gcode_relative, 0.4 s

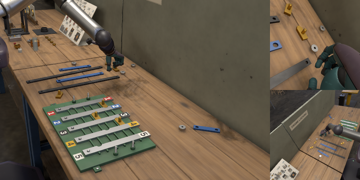R 656 -65 66, 2 0 -100, 85 53 1, 12, tips 18 27 106, 18 66 108, 6 43 74, -10 40 66, -22 39 60. Base. Camera -24 -1387 702, 47 76 -45, 86 -51 5

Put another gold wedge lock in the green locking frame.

G91 G1 X52.8 Y76.8 Z-3.7 A-0.2 B0.7 C8.1 S12.4
